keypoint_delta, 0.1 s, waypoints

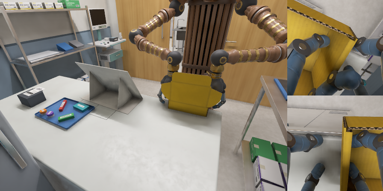R 151 527 808, -4 100 3, 35 4 -93, 64, tips 0 -43 179, 42 2 179, 1 41 178, -43 0 179. L 371 508 716, 0 100 0, 70 0 71, 0, tips 0 45 178, 38 11 186, 0 26 113, -34 1 176. Base. Camera 549, -2 52 86, 100 4 0

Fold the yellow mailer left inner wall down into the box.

R504521503479495521493504487t500500500i519483505m498519505r500500500 L500501499500501500500501500t500500500i498500500m500500500r490500502 B500500500
